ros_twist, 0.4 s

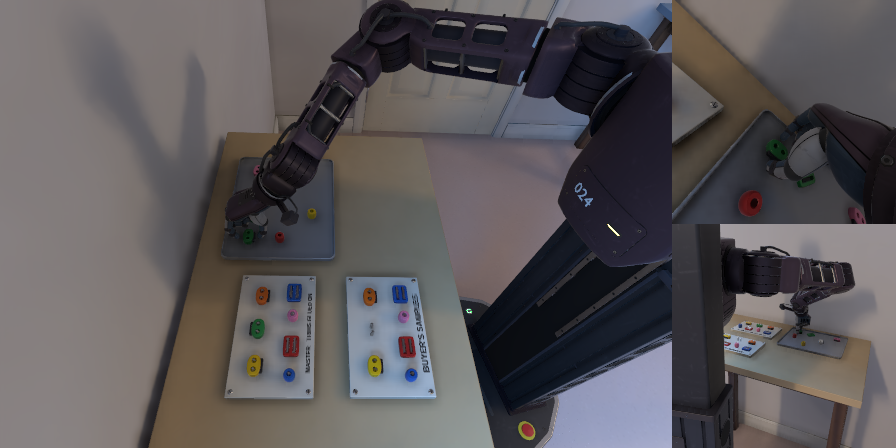R 591 -234 19, 0 0 -100, 98 -19 0, 21, tips 13 16 104, 13 63 105, 5 37 62, -8 34 55, -18 32 50. Base. Camera 555 218 622, -18 -58 -79, -97 23 5

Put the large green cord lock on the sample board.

twist: {linear: {x: -0.001, y: -0.002, z: -0.005}, angular: {x: 0.00, y: 0.00, z: 0.00}}
gripper: {position: 0.019}
thumb: {thumb_x: -0.001, thumb_y: 0.006, thumb_z: 0.000}
index: {index_x: 0.000, index_y: -0.006, index_z: 0.000}
middle: {middle_x: 0.000, middle_y: 0.000, middle_z: 0.000}
ring: {ring_x: 0.000, ring_y: 0.000, ring_z: 0.000}
little: {little_x: 0.000, little_y: 0.000, little_z: 0.000}
cmd_vel: {linear: {x: 0.000, y: 0.000}, angular: {z: 0.000}}
